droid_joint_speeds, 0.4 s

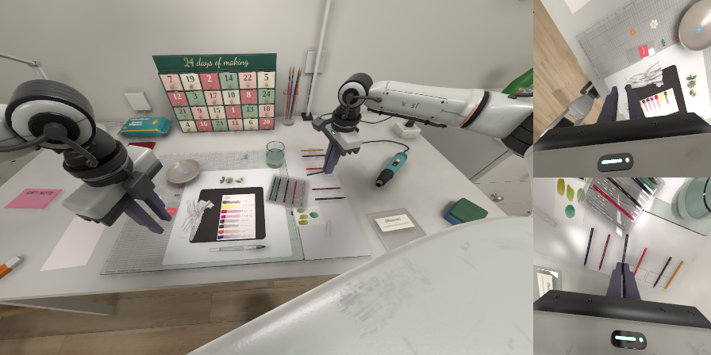R joints 86 67 -91 100 -93 86 -50, 449 -380 48, 0 -2 -100, 99 -13 0, 4. L joints 96 36 -90 111 -84 91 -50, 404 118 118, 0 0 -100, 81 -59 0, 20. Torso joints 265. Base. Head -22 49. Camera 142 -30 481, 61 -25 -75, -38 -92 0

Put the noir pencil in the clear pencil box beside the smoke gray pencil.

[-0.01, -0.10, 0.01, 0.15, -0.05, 0.03, -0.49, 1.00, 0.00, 0.00, 0.00, 0.00, 0.00, 0.00, 0.00, 0.85, 0.000, 0.000, 0.000, 0.000, 0.00, 0.00]
